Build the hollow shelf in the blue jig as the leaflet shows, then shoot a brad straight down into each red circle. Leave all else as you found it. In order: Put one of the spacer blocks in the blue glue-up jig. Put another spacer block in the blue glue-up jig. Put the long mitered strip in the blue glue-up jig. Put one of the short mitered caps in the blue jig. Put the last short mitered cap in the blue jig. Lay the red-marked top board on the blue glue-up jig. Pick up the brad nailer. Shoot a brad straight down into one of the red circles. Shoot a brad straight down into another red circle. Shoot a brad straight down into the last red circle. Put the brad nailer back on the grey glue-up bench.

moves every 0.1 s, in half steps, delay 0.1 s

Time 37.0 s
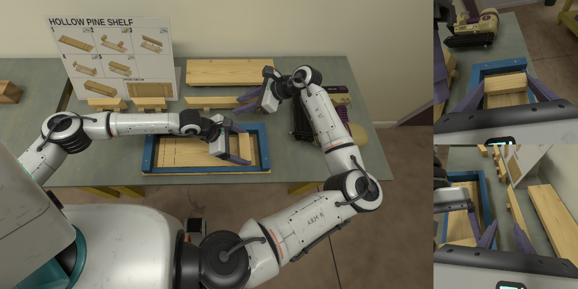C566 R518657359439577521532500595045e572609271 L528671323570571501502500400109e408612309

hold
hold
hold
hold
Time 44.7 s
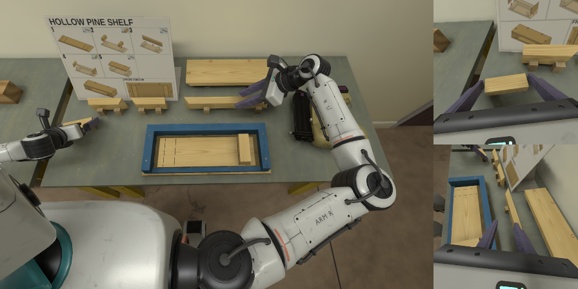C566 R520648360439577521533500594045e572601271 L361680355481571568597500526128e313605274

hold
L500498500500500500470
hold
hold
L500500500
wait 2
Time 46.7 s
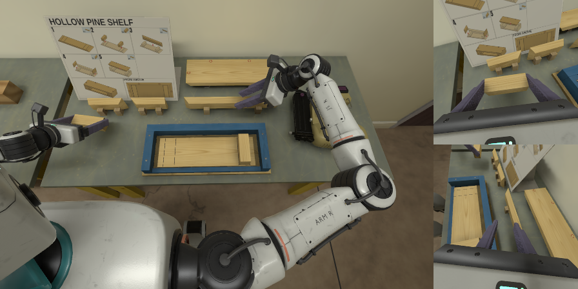C566 R520648360439577521533500594045e572601271 L386663349513571570598500482109e311598271

L570498480500536500500
L569500478498536499500
L569498478500536500500
L569500478501536498500e511494520
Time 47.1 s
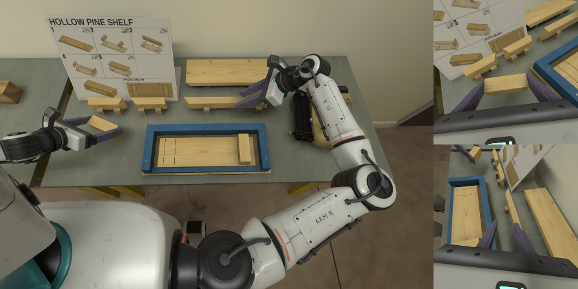C566 R520648360439577521533500594045e572601271 L401663344531571563590500456109e312598273

L569500478501536498500e514488525
L567498477500536500500
L567498475500536500500
L567498475500536500500
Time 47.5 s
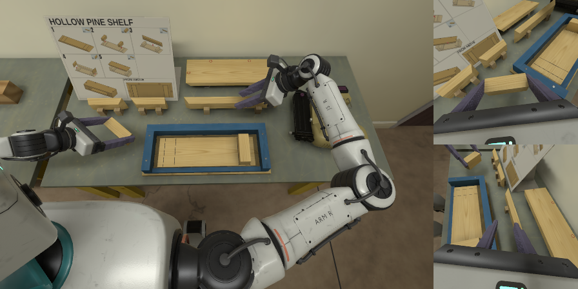C566 R520648360439577521533500594045e572601271 L416663339547571553574500433109e315596279

L567500475498536499500
Re500500500 L565500475498536499500e530478540
L565498477500536500500e534474541
L565498475500536500500e538474542
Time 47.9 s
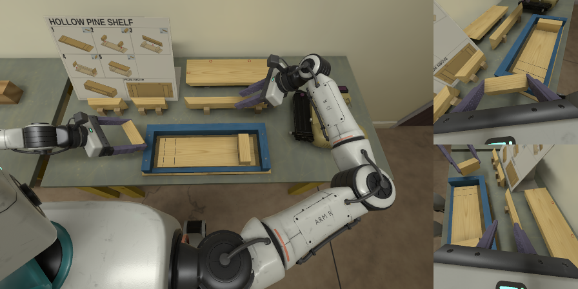C566 R520648360439577521533500594045e572601271 L431663333560571537553500415109e321593286

L565500475500536500500e546470544
L563500474500536500500e550464543
L563498474500536500500e558462543
L561498474500536500500e556474538
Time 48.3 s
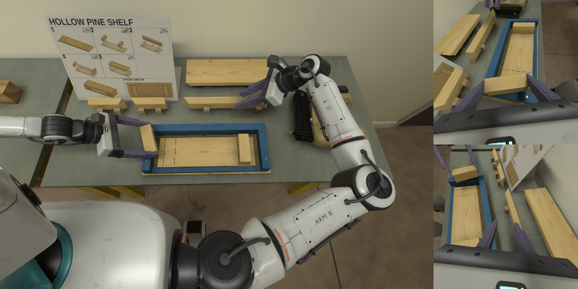C566 R520648360439577521533500594045e572601271 L445663328568571520528500404109e331586296

L556498476500534500500e547498532
L547498480501528498500e533518524
L536498483501522498500
L522500489501512498500
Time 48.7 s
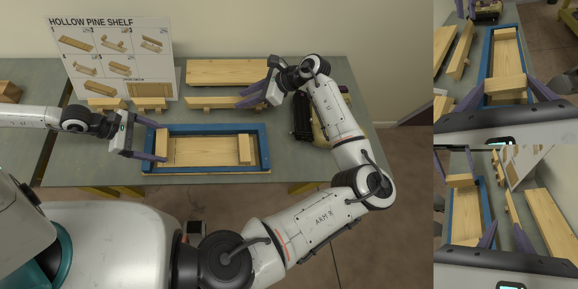C566 R520648360439577521533500594045e572601271 L457662323571571503505500400109e341585303

L512500495500506500500
hold
hold
L498500499
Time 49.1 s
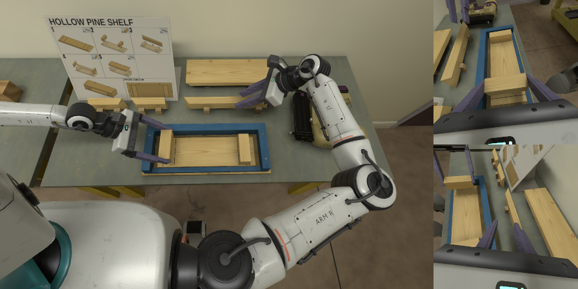C566 R520648360439577521533500594045e572601271 L459662322571571500501500400109e343587305

hold
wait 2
L500514500
L500530500502500501500
L500538500
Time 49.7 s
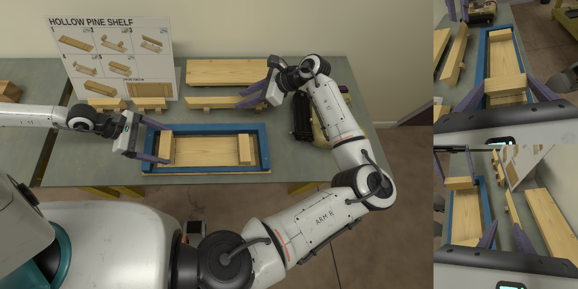C566 R520648360439577521533500594045e572601271 L459665322571571500501500400109e343588305

L500538500
L500532500
L500522500
L500512500
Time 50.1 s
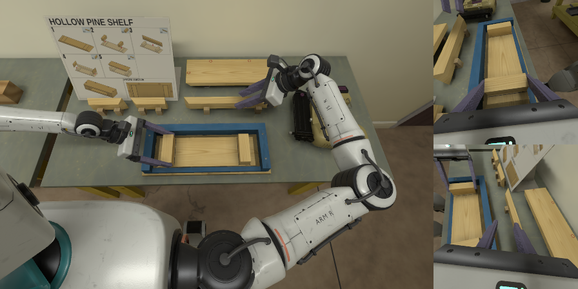C566 R520648360439577521533500594045e572601271 L459672322571571501501500400109e345592306

hold
hold
L498502499500500500511
hold
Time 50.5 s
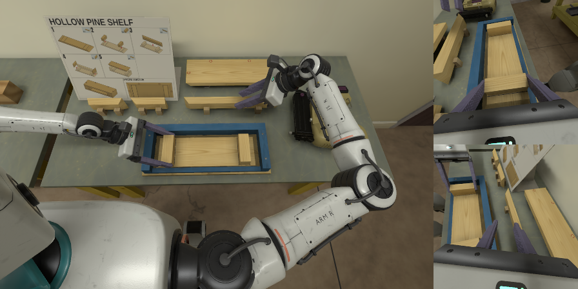C566 R520648360439577521533500594045e572601271 L459673322571571501501500400109e345593306

hold
hold
hold
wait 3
R497502503500496500500 L502474501
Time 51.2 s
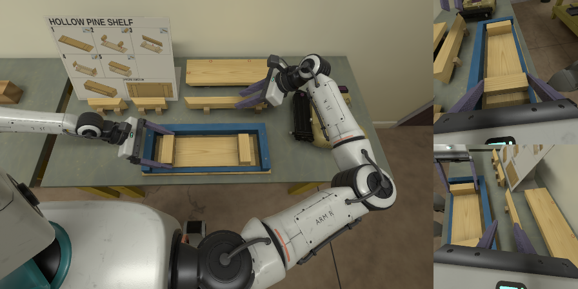C566 R520648360439577521533500594045e572601271 L459673322571571501501500400120e345593306

R493506509501494498500 L497448503500500500460
R492508512501492498500 L477434514500496500460
R490512514501490498500 L456432525499494502460
R487514517501488498500 L433446537499492502500
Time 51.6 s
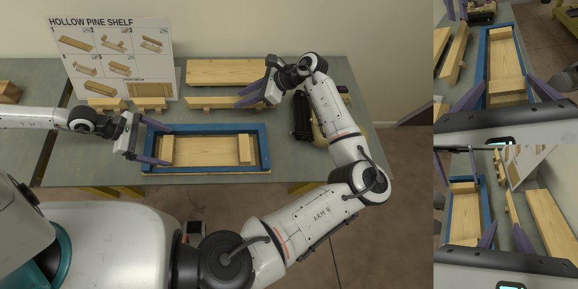C566 R519649362439577519529500596045e570602274 L457664323571571502502500400120e341589304

R486516521499488498500 L419466544499492502460
R485518523499486498500 L412478548499490502460
R485518525501486498500 L411484550499488502465
R485516523501486498500 L411486550499488502500e458498457
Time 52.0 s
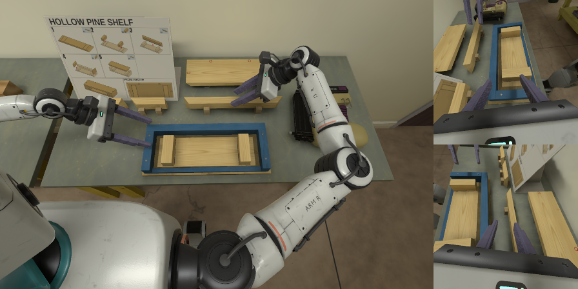C566 R516652366438578512520500598045e565603283 L440655332569572506509500400080e329587294

R485516523501486498500 L409486549499490502500
R488516521501486496500 L409486551499490502500
R488516520499488496500 L411486550499488504500
R489514516499490498500 L414486549499488504500
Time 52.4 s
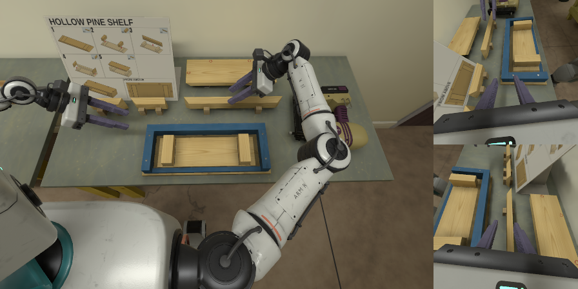C566 R513656371439579506509499600045e557605292 L420651343568573512517500401045e320588285

R492510514501490498500 L416486547499490502500
R492508512501492498500 L431490539499492502500
R493506510501494498500 L448492529499492502500
R495506509500496500500 L470494519
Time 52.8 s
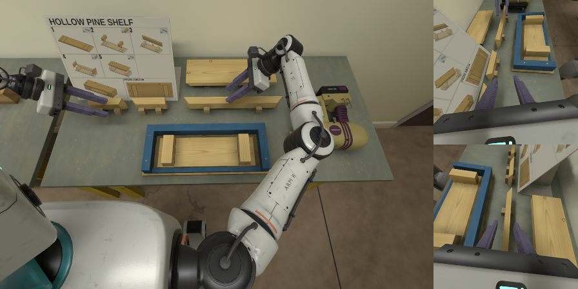C566 R511658374439580501501500600045e550605298 L403649353565574516524500403045e316589280

R498504506500498500500 L485498508
R499502502
hold
L500500500
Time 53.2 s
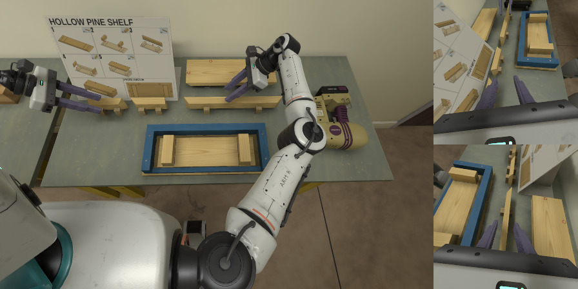C566 R510659375440580500499500600045e548605300 L398648356565574518526500404045e316589280

hold
R500504500500498500500
R499518502
R499534502
R500542500
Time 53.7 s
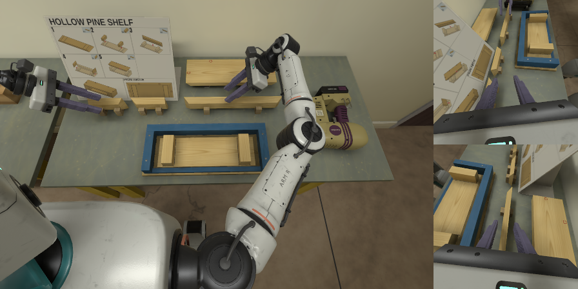C566 R510660375440580499498500600045e547605301 L398648356565574518527500404045e316589280

R500540500
R500532500
R500524500
R500512500
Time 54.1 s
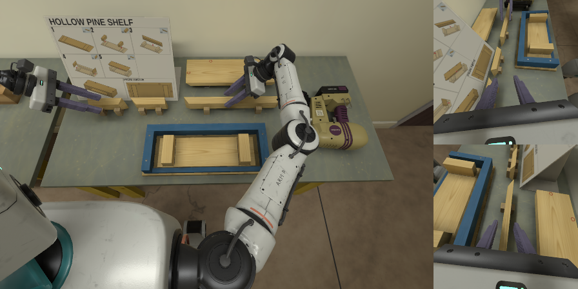C566 R510669375440580499498500600045e545609301 L398648356565574518527500404045e316589280

R500504500
hold
R502500501500500500463
hold
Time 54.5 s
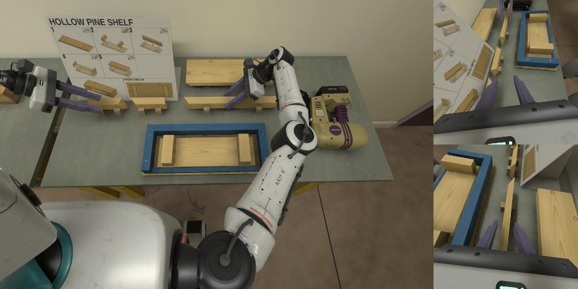C566 R510671375440580499498500600045e545610301 L398648356565574518527500404045e316589280

hold
hold
hold
hold
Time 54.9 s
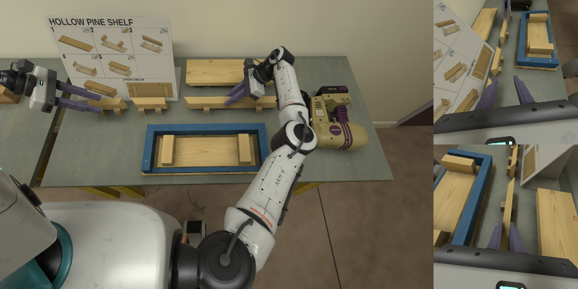C566 R510671375440580499498500600018e545610301 L398648356565574518527500404045e316589280

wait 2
R498474499
R498444499
R493416490
R482410474
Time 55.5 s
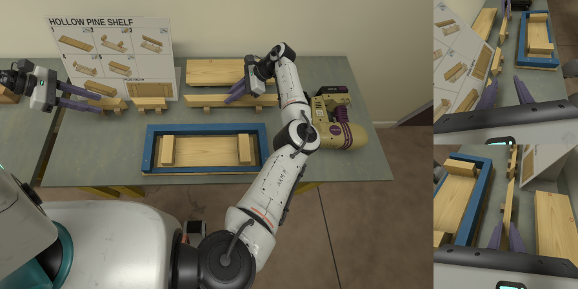C566 R510665375440580499498500600018e546607301 L398648356565574518527500404045e316589280

R463428452499500502500
R445456429497500503500
R436482416496500505500e553500444
R435496413496498505500e544500448
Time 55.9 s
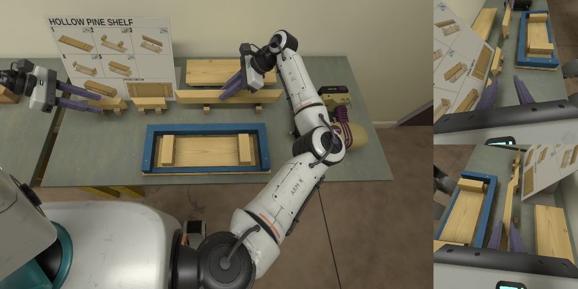C566 R503650366440580499499500600018e557604292 L398648356565574518527500404045e316589280

R436502411496498505500
R438502418
R449502432497498503500
R461500447497498503500
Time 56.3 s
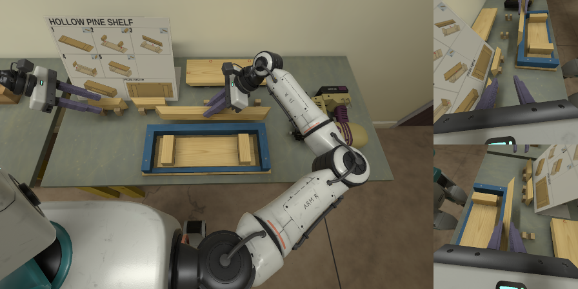C566 R489650347438578498499501600018e565604282 L398648356565574518527500404045e316589280

R476500468
R489500487
hold
hold
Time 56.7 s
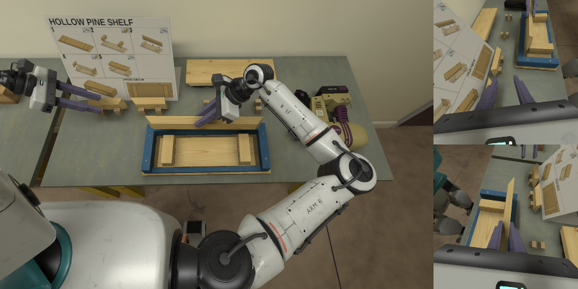C566 R483650339437577497498503600018e567604279 L398648356565574518527500404045e316589280

hold
hold
R500512500502500501500
R500526500
R500532500
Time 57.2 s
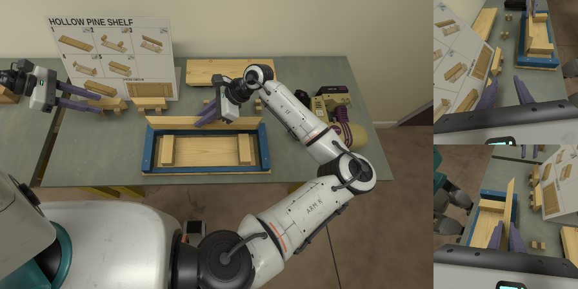C566 R483651339436577497498502600018e567604279 L398648356565574518527500404045e316589280

R502530501501502498500
R506520500
R508512500
R506514502501500498500
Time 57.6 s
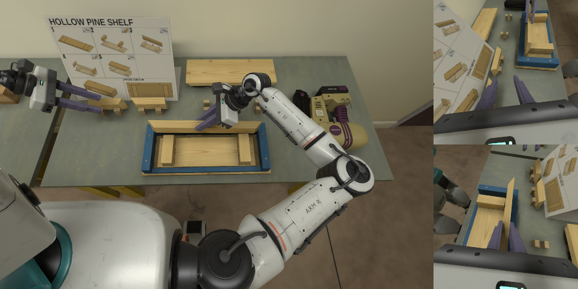C566 R483658339437577498499502600018e567606278 L398648356565574518527500404045e316589280

R499522502500500494500
R499532502500500494500
R499536504501500496500
R499532502501500498500
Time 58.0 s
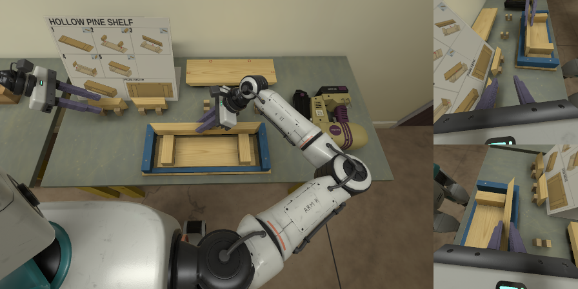C566 R483662340439580498499502600018e567607279 L398648356565574518527500404045e316589280

R500524500
R500518500
R500514500
hold
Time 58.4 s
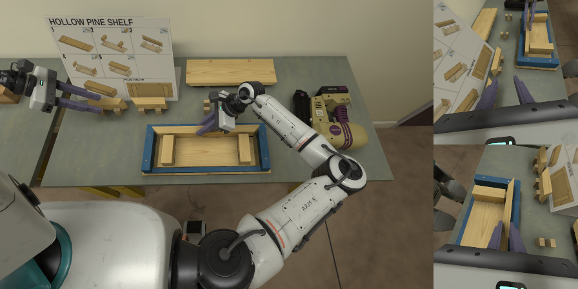C566 R483668340440580498499502600018e566609279 L398648356565574518527500404045e316589280

R500502500
hold
hold
R500502500501500498515
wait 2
R500502500498500499500
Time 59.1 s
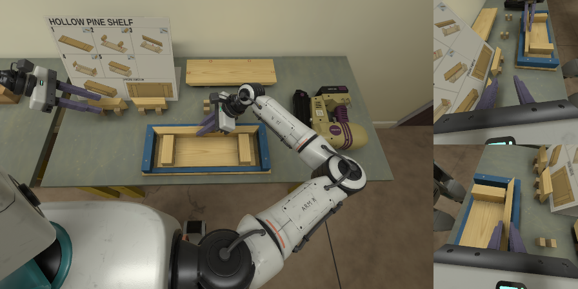C566 R483669340440580498499501600018e566609279 L398648356565574518527500404045e316589280

hold
hold
hold
hold
R500476500 L498504506
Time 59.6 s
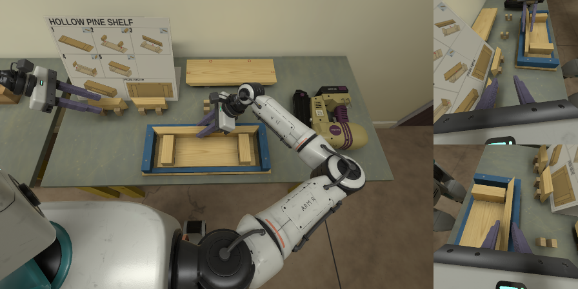C566 R483669340440580498499502600033e566610279 L398648356565574518527500404045e316589280

R495452503500500500512 L497506510500504500500
R477440514 L496508513501506498500
R455442527e476482541 L497510518501508498500
R435462538 L496514522501508498500
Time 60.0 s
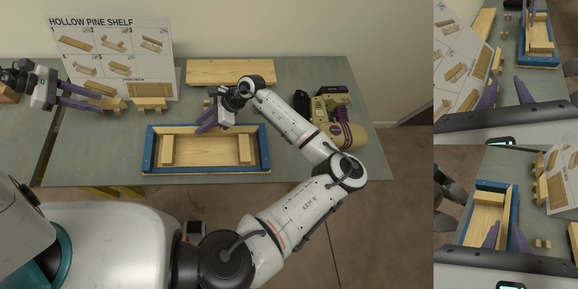C566 R481660341440580498499502600033e565607281 L398649357566574516524500403045e317590281

R423486547502500501500 L495516524501510498500
R415502551 L492518527501510498500
R413506552 L492518529501512498500
R415508551 L492516527501512498500
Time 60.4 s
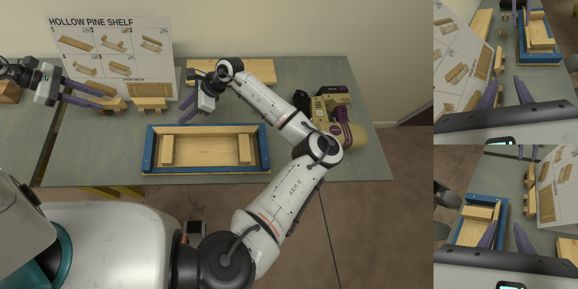C566 R465656351440580498498501600045e554607295 L397652363568573511517500401045e321593287

R415508551 L494516528501510498500
R415508551 L495516526501510498500
R415508551 L494514521501508498500
R418508550504500499500 L495512519502508501500
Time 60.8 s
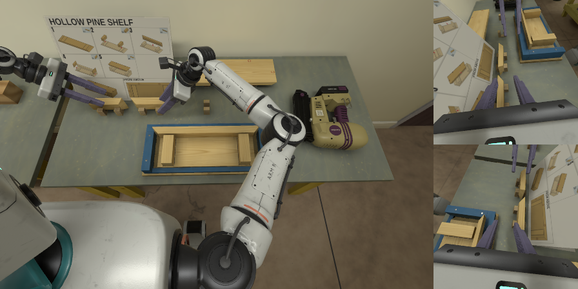C566 R449657361440580498498502600045e536608307 L395655368569572506509499400045e327597293

R423508547 L495510517502506501500
R437506539 L498510514501506498500
R452504530 L497508512
R472502519 L497506510500504500500
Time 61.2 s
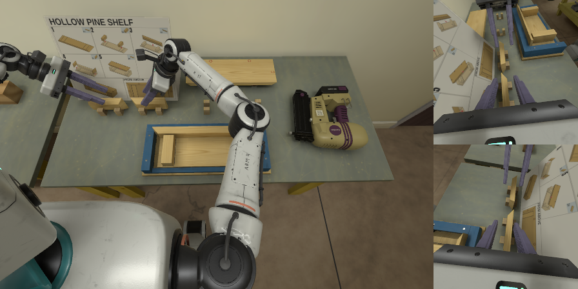C566 R430659372440580498498501600045e517608314 L394658372571571502503500400045e333599298

R487500509 L498504508
R496500505
L499500502500500500500
R500500500
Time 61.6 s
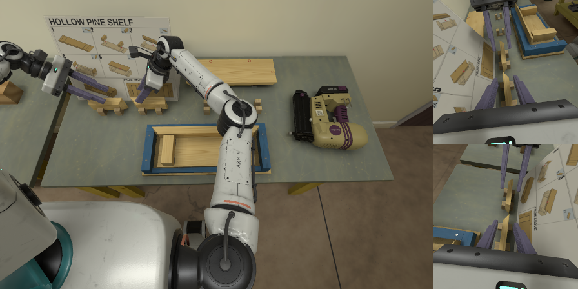C566 R426660374440580499498500600045e511607315 L394659374571571501501500400045e335600300

hold
R500504500 L500504500
R500518500 L500518500
R502534501500502500500 L500534500e506510502
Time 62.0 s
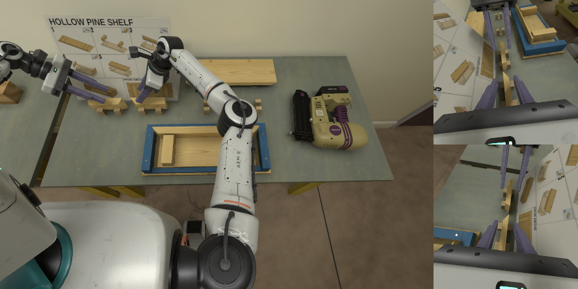C566 R426660374440580499498500600045e511607315 L394659374571571501501500400045e336600300

R502540501 L499540502e509512505
R500538500 L500538500
R500532500 L500534500
R500524500 L498524499
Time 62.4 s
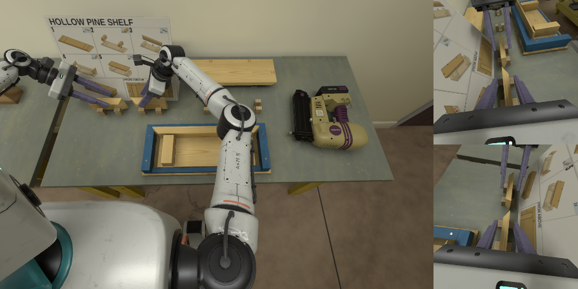C566 R426668374440580500499500600045e511611314 L394667374571571500501500400045e337603301

L500512500
R500504500 L500504500
hold
R500500500500500500463 L500500500500500500463
